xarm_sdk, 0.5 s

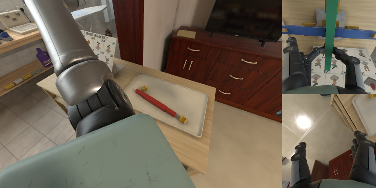R 590 -12 294, 0 0 -100, 0 100 0, 126, tips 0 -75 145, 23 74 147, 0 74 147, -23 74 147. L 11 842 223, -2 -5 -100, -59 80 -2, 13, tips 0 16 143, 23 -89 140, 0 -15 146, -23 -81 144. Base. Head 65 48. Camera 86 75 599, 28 60 -75, 91 -42 0
right.set_servo_cartesian([590.0, -11.9, 294.1, -179.9, -0.1, -180.0])
right.set_gripper_position(850)
right.move_thumb(0.0, -75.3, 145.1)
right.move_index(23.0, 73.6, 146.7)
right.move_middle(0.0, 73.6, 146.7)
right.move_ring(-23.0, 73.6, 146.7)
left.set_servo_cartesian([11.4, 842.1, 223.0, -178.7, -2.7, -143.6])
left.set_gripper_position(89)
left.move_thumb(0.0, 16.0, 143.5)
left.move_index(23.0, -89.0, 140.0)
left.move_middle(0.0, -14.9, 145.5)
left.move_ring(-23.0, -81.3, 144.2)
base.move(0.0, 0.0, 0.0)
head.move(64.9, 48.0)

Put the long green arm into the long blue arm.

right.set_servo_cartesian([590.2, -11.8, 294.0, -179.9, -0.1, -180.0])
left.set_servo_cartesian([11.7, 842.8, 210.5, -178.7, -2.8, -143.6])
left.set_gripper_position(0)
left.move_thumb(0.0, -5.8, 132.7)
left.move_index(23.0, -90.0, 139.3)
left.move_middle(0.0, 20.1, 125.5)
left.move_ring(-23.0, -81.2, 144.2)
base.move(-0.1, 0.1, 0.0)
